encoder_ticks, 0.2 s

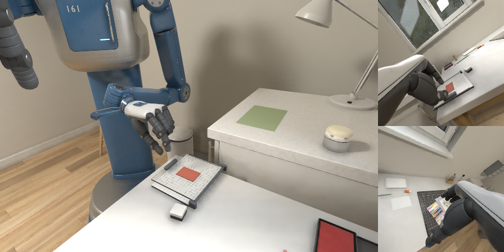R joints 75 13 -60 88 39 -98 58, 831 49 389, 0 0 -100, 100 0 0, 136, tips 21 -15 175, 30 148 177, 6 149 178, -18 150 173, -40 147 146. L joints -17 13 -38 129 -72 -89 71, 480 216 85, 42 39 -82, -59 -57 -57, 10, tips 21 -44 176, 22 -88 178, 9 -62 105, -14 -57 94, -31 -56 85. Torso joints 430. Camera 1048 217 439, -89 14 -44, 18 98 -4
2903,2192,1360,3053,2489,938,2708,136,21,-15,175,30,148,177,6,149,178,-18,150,173,-40,147,146,1853,2191,1615,3515,1233,1036,2861,10,21,-44,176,22,-88,178,9,-62,105,-14,-57,94,-31,-56,85,430

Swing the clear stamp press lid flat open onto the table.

2902,2192,1360,3053,2489,939,2708,136,21,-15,175,30,148,177,6,149,178,-18,150,173,-40,147,146,1849,2188,1612,3512,1224,1031,2861,10,21,-44,176,21,-89,178,8,-61,105,-14,-57,94,-30,-56,85,430
